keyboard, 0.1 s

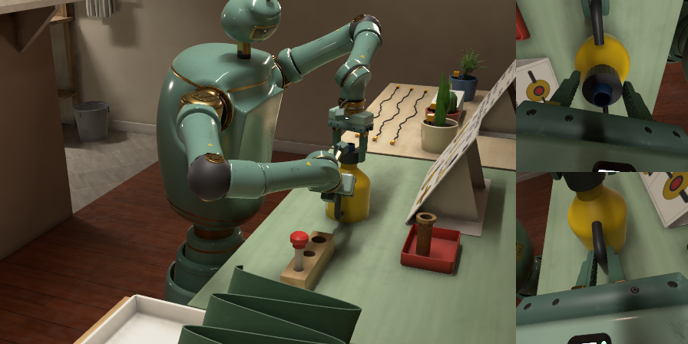R 203 633 1479, 30 57 76, 93 0 -36, 17. L 240 564 1573, 1 100 1, -76 0 64, 66. Base. Camera 743, 0 36 93, 100 1 0

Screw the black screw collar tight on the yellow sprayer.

R> x16 L> q12
